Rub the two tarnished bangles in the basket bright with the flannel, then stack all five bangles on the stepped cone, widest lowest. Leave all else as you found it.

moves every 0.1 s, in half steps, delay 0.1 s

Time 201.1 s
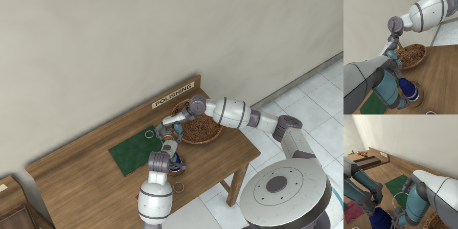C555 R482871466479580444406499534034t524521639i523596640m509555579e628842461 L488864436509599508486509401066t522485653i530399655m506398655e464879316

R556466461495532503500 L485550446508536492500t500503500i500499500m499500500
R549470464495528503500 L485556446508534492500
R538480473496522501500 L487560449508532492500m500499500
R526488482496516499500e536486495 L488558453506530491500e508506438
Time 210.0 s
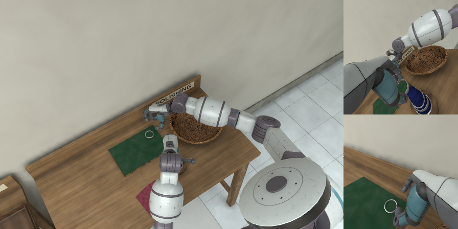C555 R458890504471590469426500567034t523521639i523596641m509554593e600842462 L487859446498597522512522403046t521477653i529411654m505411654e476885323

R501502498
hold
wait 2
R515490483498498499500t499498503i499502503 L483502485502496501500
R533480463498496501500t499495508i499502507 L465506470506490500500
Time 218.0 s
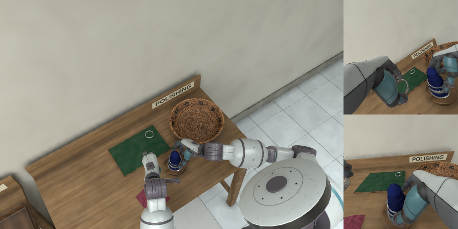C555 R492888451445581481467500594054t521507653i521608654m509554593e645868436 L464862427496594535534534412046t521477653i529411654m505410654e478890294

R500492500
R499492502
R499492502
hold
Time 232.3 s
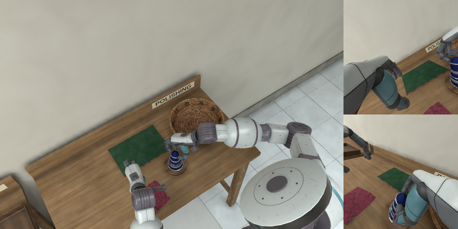C555 R490877448476593471421499562025t525526634i525588636m509554585e638848455 L444862414490594533547534419074t521489653i530395655m506395654e472887282

hold
hold
hold
hold
R500504500
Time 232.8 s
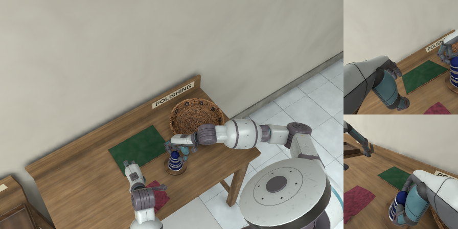C555 R490879448476593472421499562025t525526633i525588636m509554585e638848455 L444862414490594533547534419074t521489653i530395655m506395654e472887282

R500506500
R500504500i500499500
R500500500t500499500i500501500
R500498500
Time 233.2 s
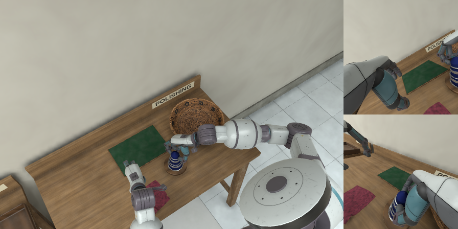C555 R490880448476593472421498562025t525526633i525588636m509554584e638849455 L444862414490594533547534419074t521489653i530395655m506395654e472887282

R500496500t500498500i500501500
R500494500t500498500i500502500
R500490500t500497503i500503500
R502474501t496495507i498507505m500500503
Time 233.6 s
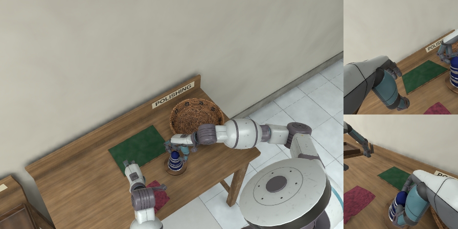C555 R490879448476593471421499562028t525524633i525590636m509554585e638848455 L444862414490594533547534419074t521489653i530395655m506395654e472887282

R505456505t497497505m500500505
R518442524i499503504m500500506
R535438540502502501500i500501501m500500505
R553442548507506504500t498497506i499503506
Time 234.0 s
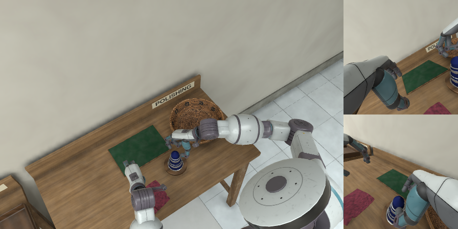C555 R492869451476593472421498562034t522521639i523596641m509554590e639845457 L444862414490594534547534419074t521489653i530395655m506395654e472887282

R567454545515508506500t499493512i498507512e577454500
R574470539523512508500t500491513i498509513
R576482535527514509500t501491508i500506507
R579496530527516507500t502491503i500509502
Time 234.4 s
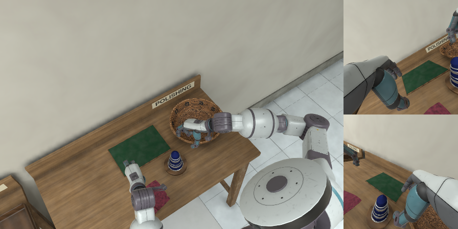C555 R506860461469594486427486567047t521512651i521606654m509554592e654836458 L444862414490594534547534419074t521489653i530395655m506395654e472886282

R584500533528518505500t503491501i500508500
R586504536525518500500t503492500i500507500
R585508537521518497500t499495500e575454475
R581510536518518495500e566450478
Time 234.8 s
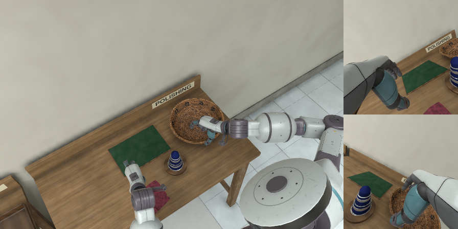C555 R524860469466594508436471571061t524502653i521614654m509554592e673829451 L444862414490594534547534419074t521489653i530395655m506395654e472887282

R574512532514518493500e555454482
R557510526510514494500
R538508519506508493500
R520502512503504497500
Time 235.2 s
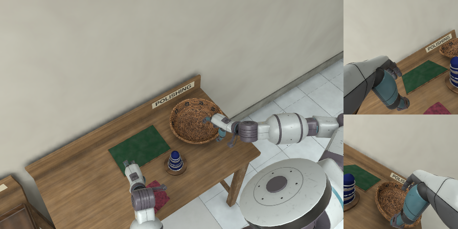C555 R539862476471594520443466575063t522501653i521614654m509554592e685819447 L444862414490594534547534419074t521489653i530395655m506395654e472887282

R505502503502502499500
hold
hold
hold
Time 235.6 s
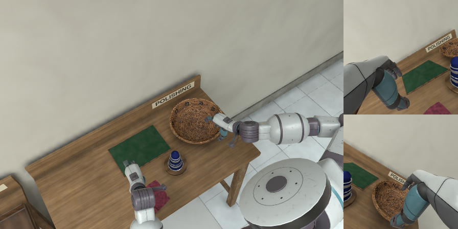C555 R540862477472593522444465575063t522501653i521614654m509554592e687818446 L444862414490594533547534419074t521489653i530395655m506395654e472887282

hold
hold
hold
hold
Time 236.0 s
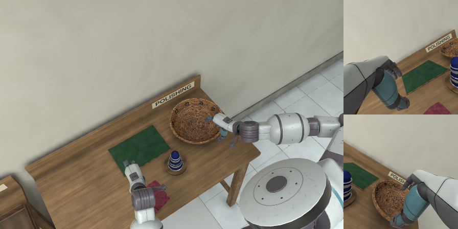C555 R540862477472594522444466575063t522501653i521614654m509554592e687818446 L444862414490594533547534419074t521489653i530395655m506395654e472887282

hold
hold
hold
hold
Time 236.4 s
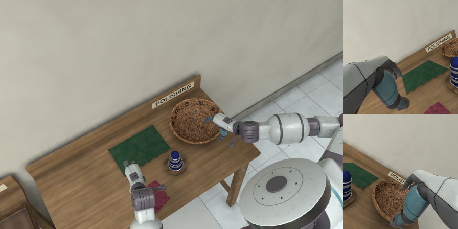C555 R540862477472594522444466575063t522501653i521614654m509554592e687818446 L444862414490594533547534419074t521489653i530395655m506395654e472887282

done
